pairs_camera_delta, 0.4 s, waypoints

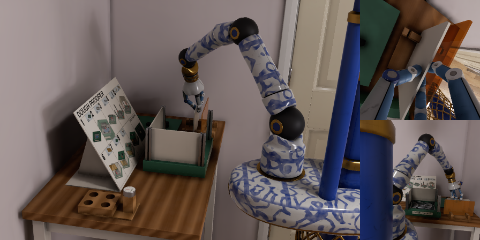R 71 -55 1929, 16 76 63, 97 -1 -23, 8, tips 0 -4 146, 13 9 148, -13 9 148. Base. Camera 767, 4 -93 -36

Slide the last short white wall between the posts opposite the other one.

position x=+1 y=-43 z=-16 rotation rx=+0.2 ry=-2.8 rz=-1.0 thumb thumb_x=+0 thumb_y=+18 thumb_z=-11 index index_x=-1 index_y=-8 index_z=-4 middle middle_x=+2 middle_y=-8 middle_z=-4 | base forward=+0 left=+0 turn_left=+0.0
